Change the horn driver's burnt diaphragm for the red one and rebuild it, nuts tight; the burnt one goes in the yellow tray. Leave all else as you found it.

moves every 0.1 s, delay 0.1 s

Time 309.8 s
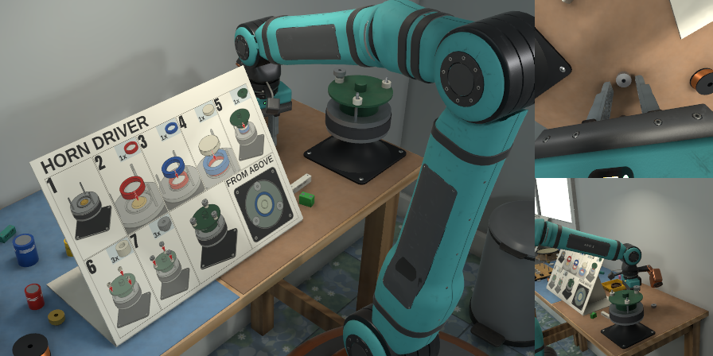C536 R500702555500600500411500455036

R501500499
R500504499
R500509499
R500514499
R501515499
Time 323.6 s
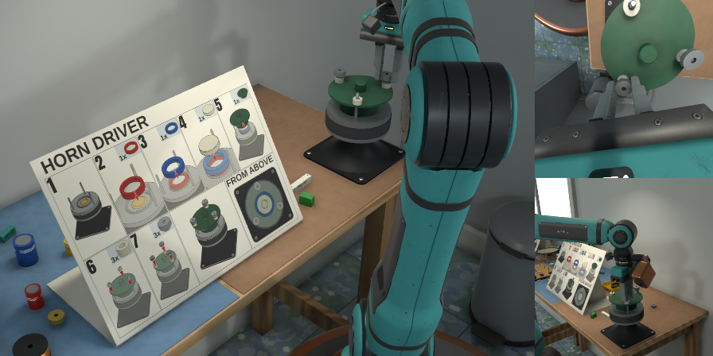C536 R561666560499600500415499552023

R501499499499579499500
R501499499499578500500
R501499499499578500500
R501499499499578500500
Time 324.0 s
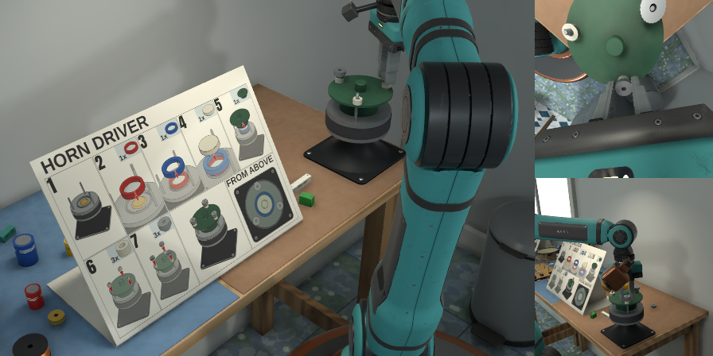C536 R561666560500600501482499598023

R501499499499578500500
R501499499500579500500
R501499499500576500500
R501499499500561500500
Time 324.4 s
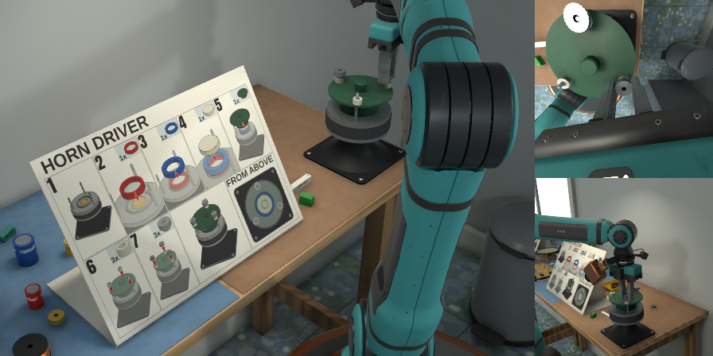C536 R561666560500600501561499580023

R501499499500542500510
R501499499500524500500
hold
hold
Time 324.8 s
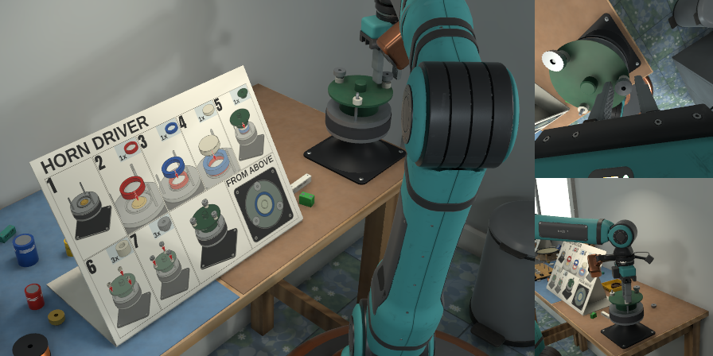C536 R562666560501600500594499534033

R500499499500497501500
R500499499500477501500
R500499499500454500500
R501499499500436500500
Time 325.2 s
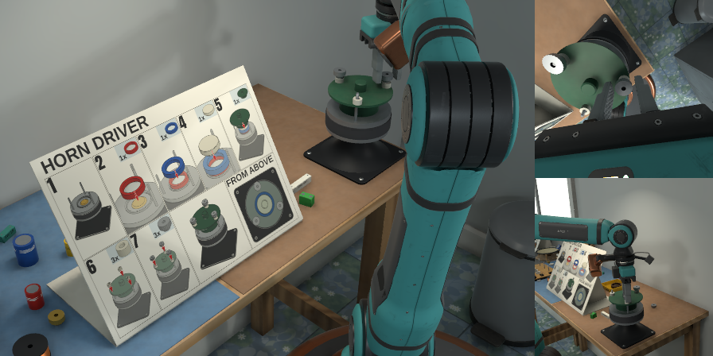C536 R562666560500600500593500537033

R501499499500426500500
R501499499500423500500
R500499499500422500500
R500499499500422500500
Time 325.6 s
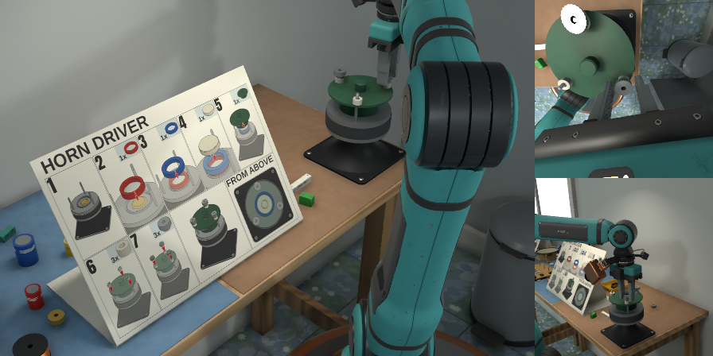C536 R562666560500600500546500589033

R500499499500422500500
R500499499500422500500
R501499499501421500500
R501499499501421500500
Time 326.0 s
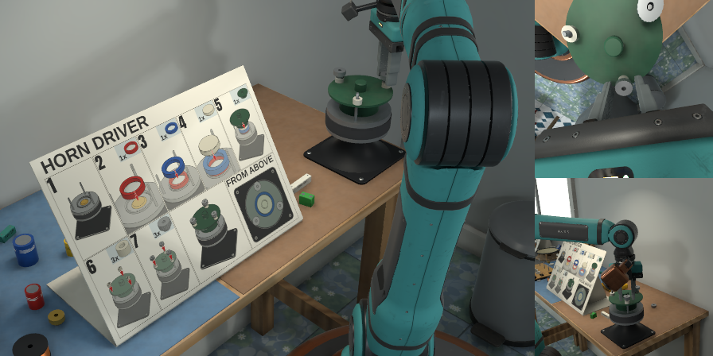C536 R561666560500600499455500589033

R501499499501421500500
R500499499500422500500
R500499499500422500500
R501499499500422500500
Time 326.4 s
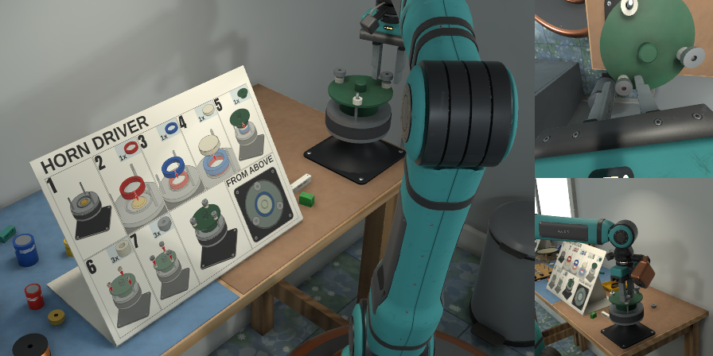C536 R561666560500600500407500536033

R501499499500422501500
R501499499500422501500
R501499499500422501500
R501499499500422500500
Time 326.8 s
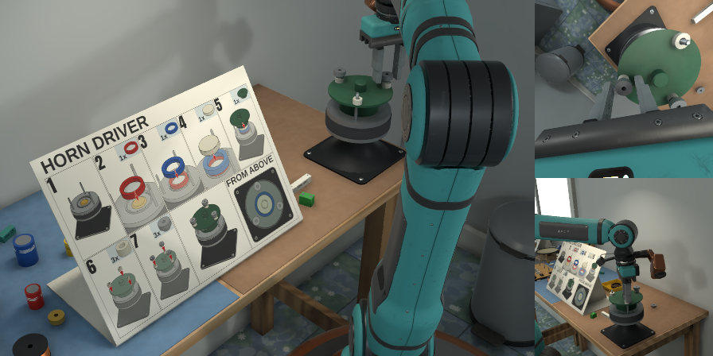C536 R561666560500600499411500455033

R501499499500422500500
R500499499500421500500
R500499499500421501500
R500499499499421501500
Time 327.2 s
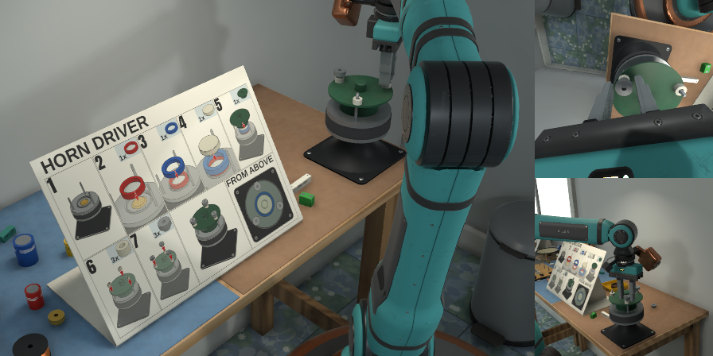C536 R562666560501600500473500404033

R501499499499422500500
R501499499499422500500
R501499499500425500500
R501499499500439500500
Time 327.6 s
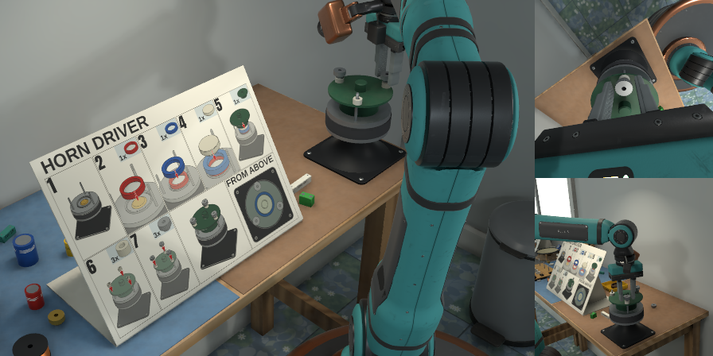C536 R561666560500600500554500416033

R501499499500457500500
R500499499499476500500
hold
hold
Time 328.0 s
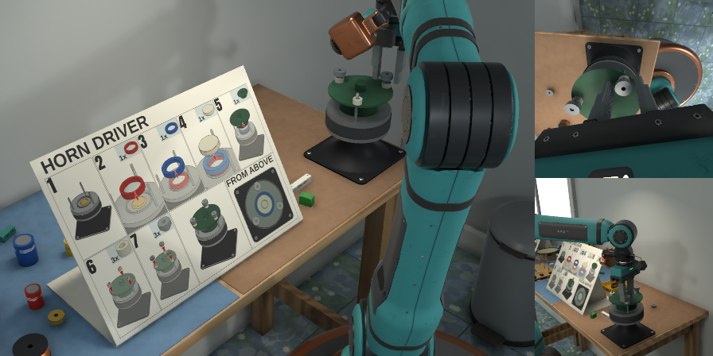C536 R562666560500600500591500458033

R501499499500499500479
hold
hold
hold
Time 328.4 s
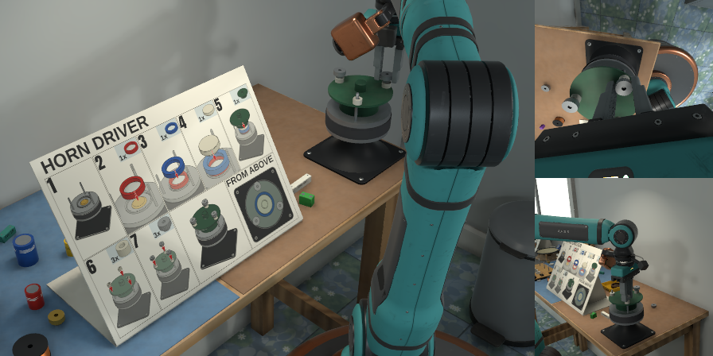C536 R561666560500600500592500460024

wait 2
R501499499500523500500
R501499499500547500500
R501499499501567500500
R501499499501575500500
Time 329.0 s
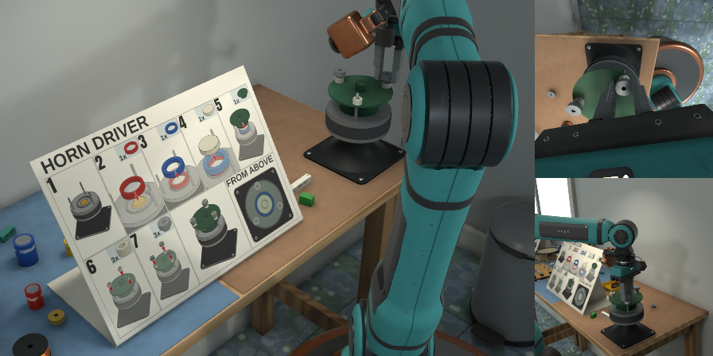C536 R561666560500600500583500445024

R501499499501577500500
R501499499501578500500
R501499499501579500500
R501500499500579499500
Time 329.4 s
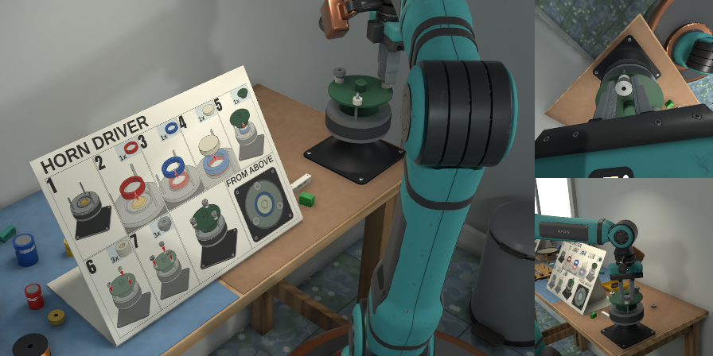C536 R561666560500600500519500402024

R501499499500579499500
R501499499500579499500
R501499499500579499500
R501499499500579499500
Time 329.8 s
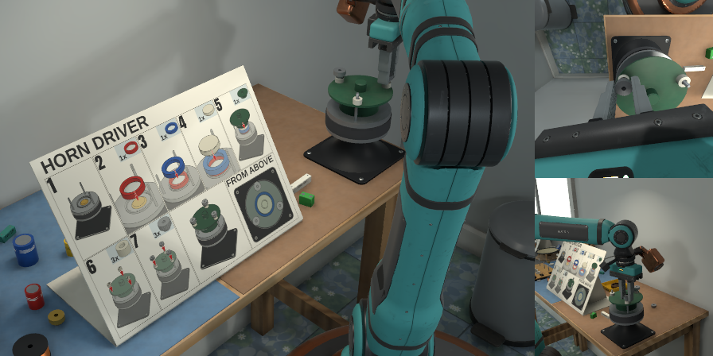C536 R561666560499600500431499427024

R501499499500579499500
R501500499500579499500
R501499499500578499500
R501499499500578499500
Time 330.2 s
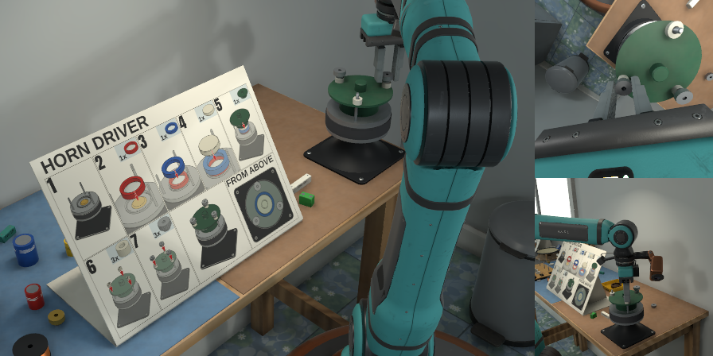C536 R561666560499600500400499492024

R501499499500578499500
R501499499500578499500
R501499499500579499500
R501500499500579499500
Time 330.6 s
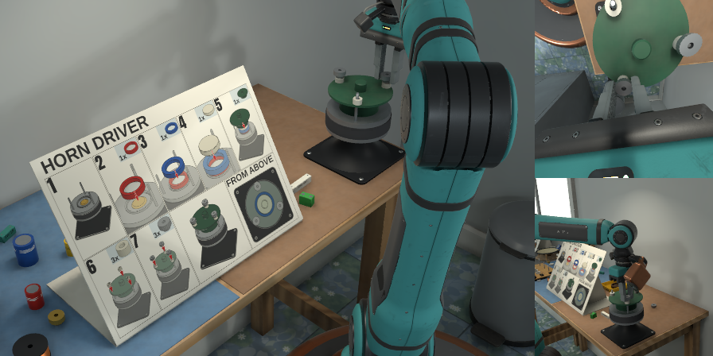C536 R561666560499600500427499569024

R501499499500579500500
R501499499500578500500
R501499499500578500500
R501499499500578500500
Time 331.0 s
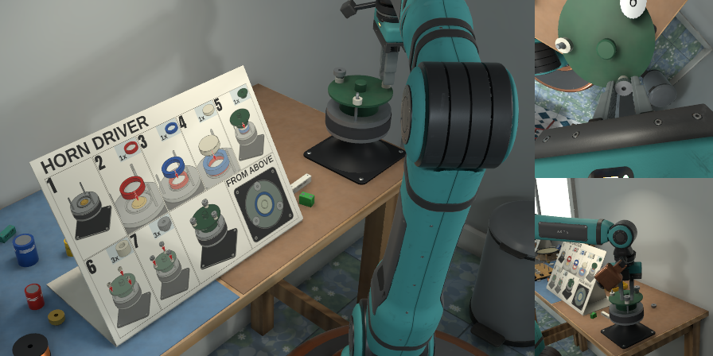C536 R561666560500600501513499599024

R501499499500578500500
R501500499500576500500
R501499499500561500500
R501499499500543500510
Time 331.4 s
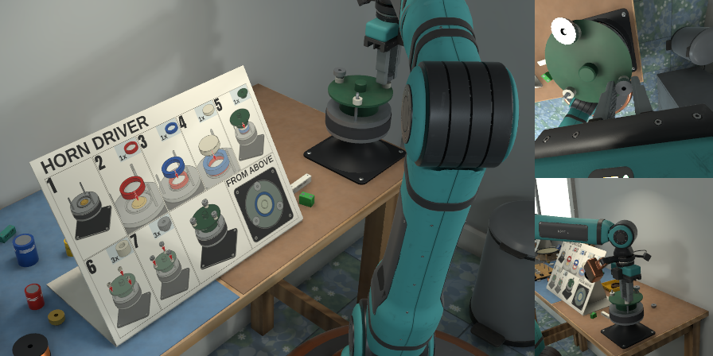C536 R561666560500600500576500566024

R501499499500524500500
hold
hold
R500500499500497500500
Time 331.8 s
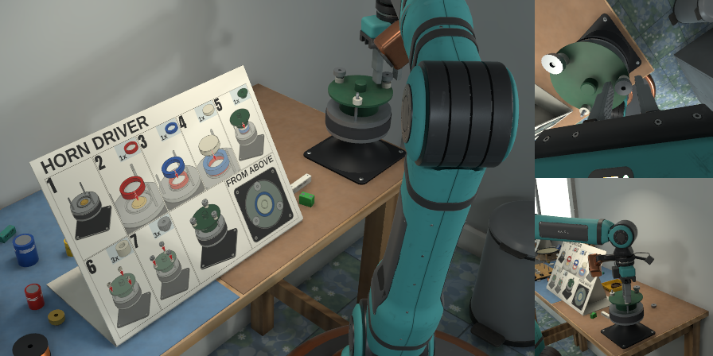C536 R562666560500600500595500533034

R500499499500477500500
R500499499500454500500
R501499499500436500500
R501499499500426500500
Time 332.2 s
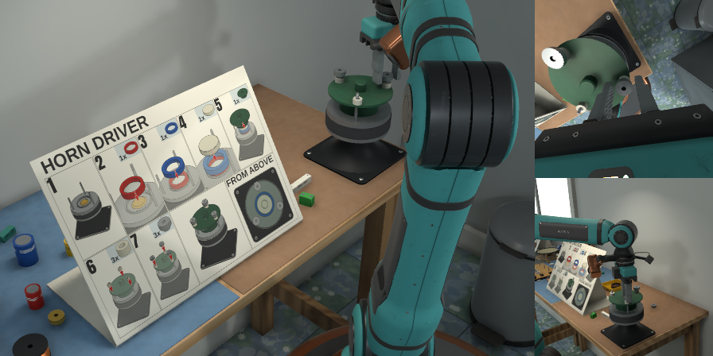C536 R561666560500600500587500549034

R501499499500423500500
R500499499500422500500
R500499499500422500500
R500499499500422500500
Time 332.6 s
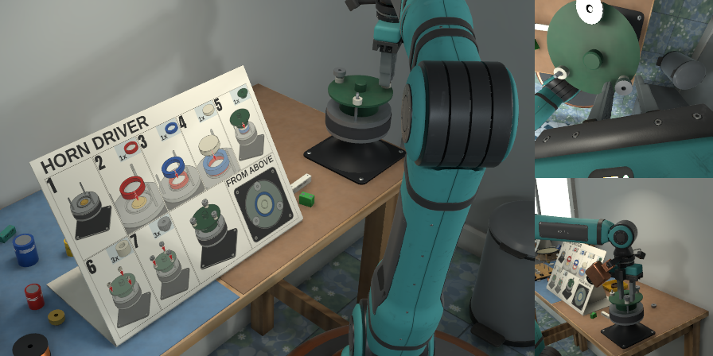C536 R562666560500600500526500597034

R500499499500422500500
R501499499500422500500
R501499499500421500500
R501499499500421500500
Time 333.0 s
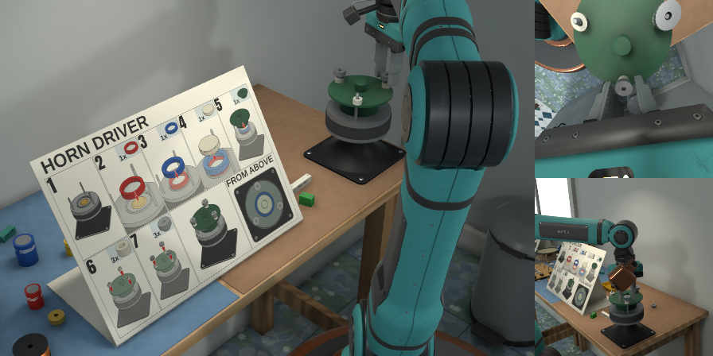C536 R561666560500600500446500584034

R501499499500421501500
R500499499500422501500
R500499499500422501500
R500499499500422501500
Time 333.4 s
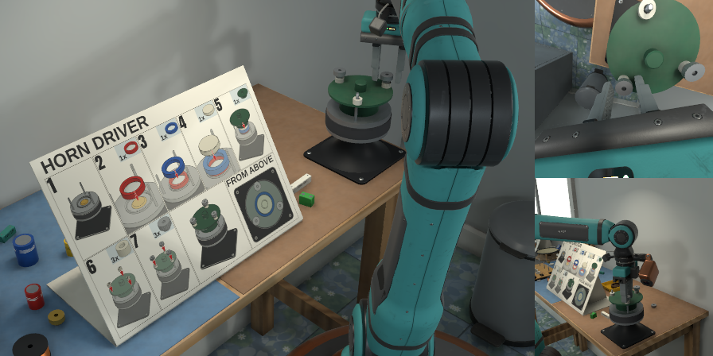C536 R562666560500600499401500516034

R501499499500422501500
R501499499500422501500
R501499499500422501500
R501499499500422500500
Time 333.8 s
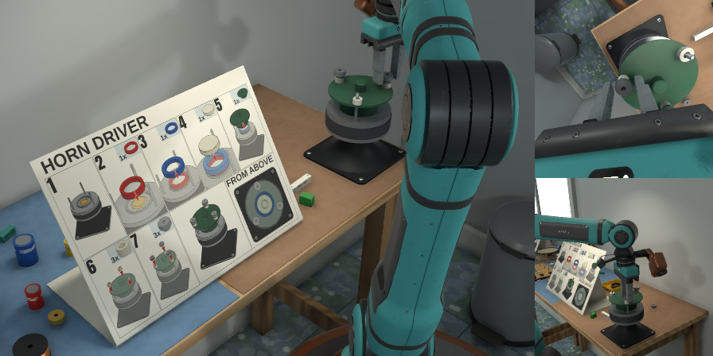C536 R561666560500600499422500438034

R501499499500421500500
R501499499500421500500
R501499499500421501500
R500499499499422501500
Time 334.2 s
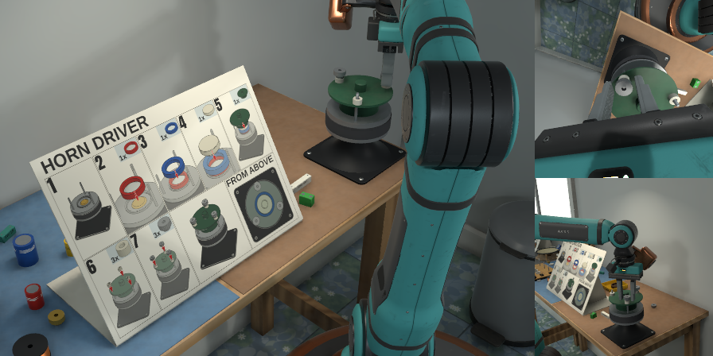C536 R562666560501600500494500400034

R500499499499422500500
R500499499499425500500
R501499499500439500500
R501499499500458500500
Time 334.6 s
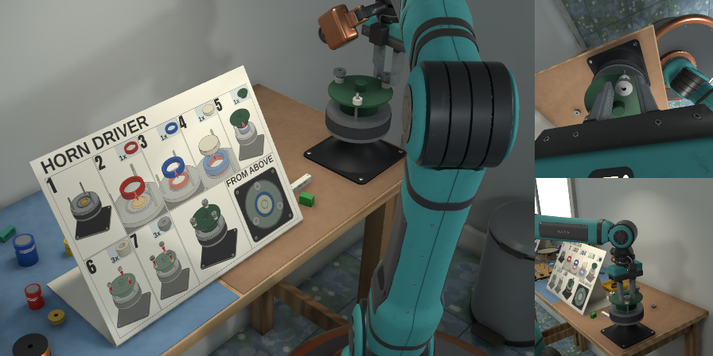C536 R561666560500600500570500428034

R501499499500476500500
hold
hold
R500499499500499500479
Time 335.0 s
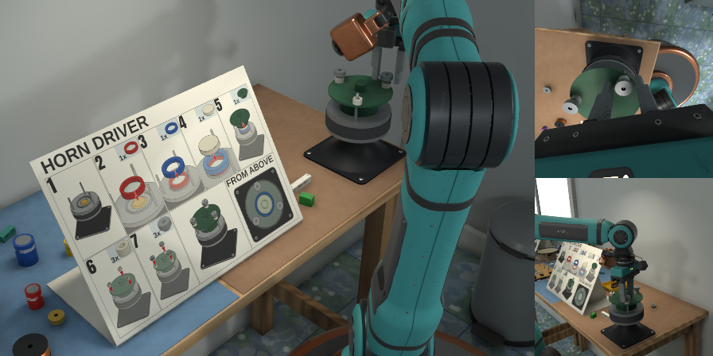C536 R562666560500600500591500459034

hold
hold
hold
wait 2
R501499499500523500500
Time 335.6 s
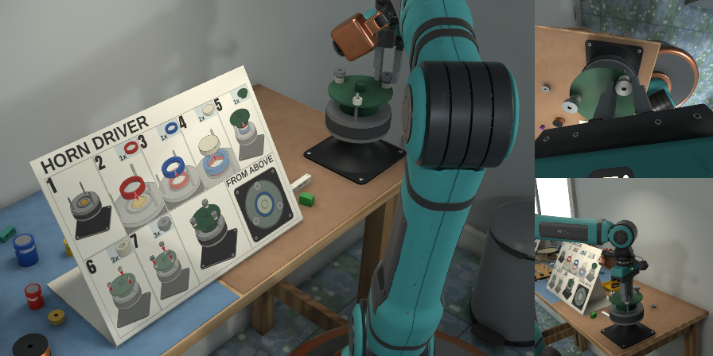C536 R561666560500600500592500460024

R501499499500547500500
R501499499500566500500
R501499499500574500500
R501499499500577500500
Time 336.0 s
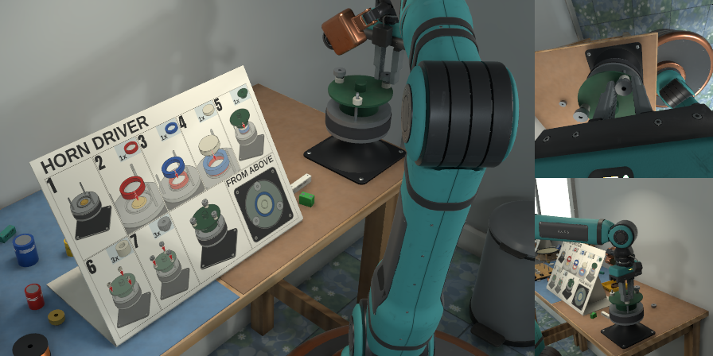C536 R561666560500600500564500423024

R501499499500578500500
R501499499500578500500
R501499499500578500500
R501499499501578500500
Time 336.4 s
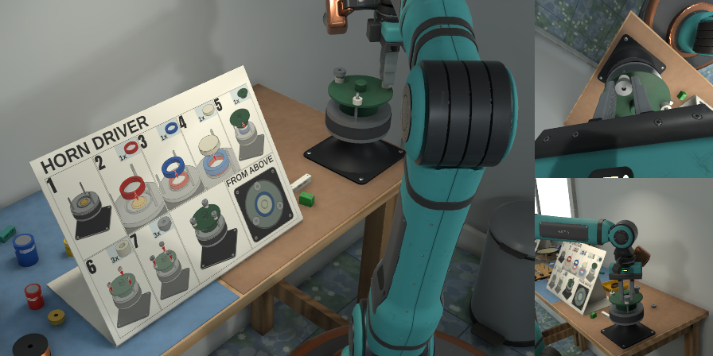C536 R561666560500600500497500400024

R501499499501579500500
R501499499500579500500
R501499499500579499500
R501499499500578499500
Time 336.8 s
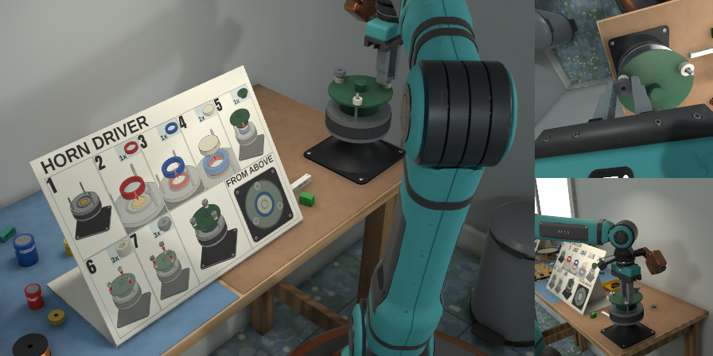C536 R561666560499600500424499435024

R501499499500578499500
R501499499500578499500
R501499499500578499500
R501499499500578499500
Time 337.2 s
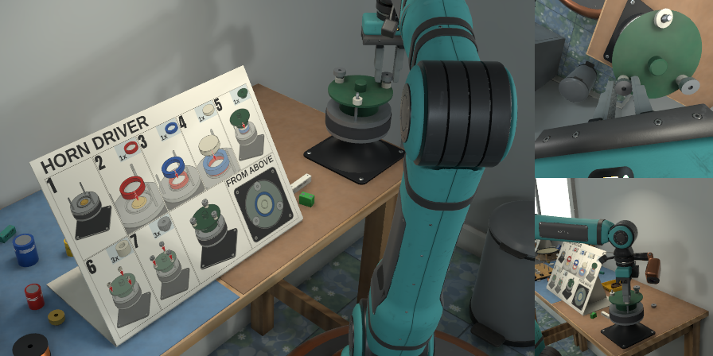C536 R561666560499600500401499513024

R501499499500578499500
R501499499500579499500
R501499499500579499500
R501499499500579499500
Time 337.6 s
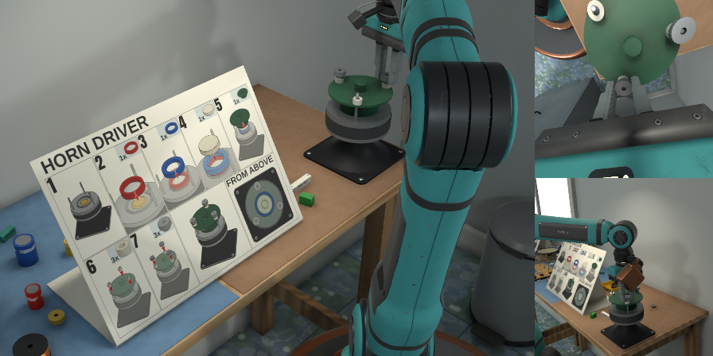C536 R561666560499600500452499588024

R501499499500578500500
R501499499500578500500
R501499499500578500500
R501499499500578500500
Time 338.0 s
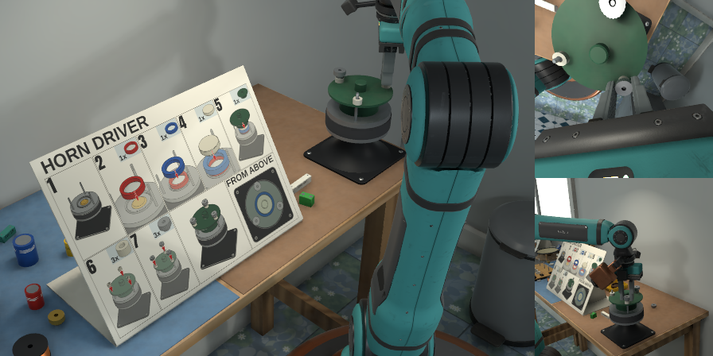C536 R561666560500600500523500597024

R501499499500576500500
R501499499500561500500
R501499499500543500510
R501499499500524500500
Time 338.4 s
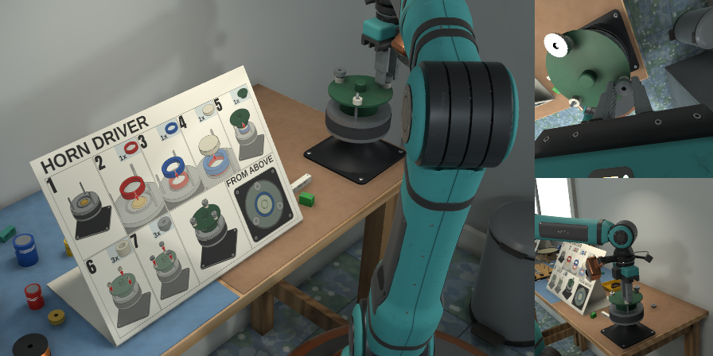C536 R561666560500600500586500551024

hold
hold
R500499499500497500500
R500499499500478500500
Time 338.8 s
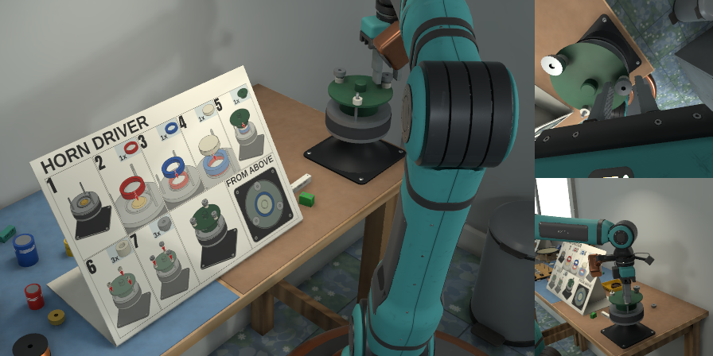C536 R562666560500600500595500532034

R500499499500457500500
R501499499500439500500
R501499499500430500500
R501499499500427500500
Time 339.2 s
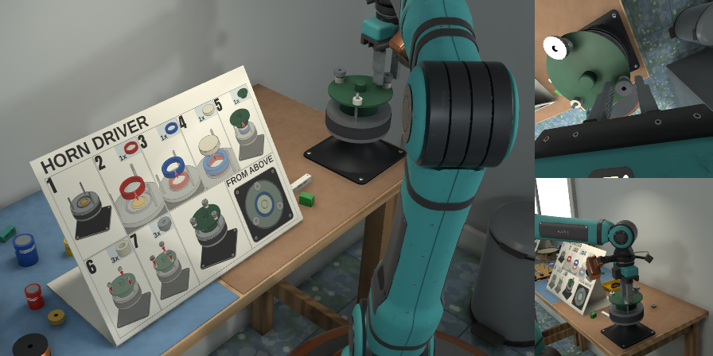C536 R561666560500600500578500562034

R500499499500426500500
R500499499500426500500
R500499499500426500500
R500499499500426500500
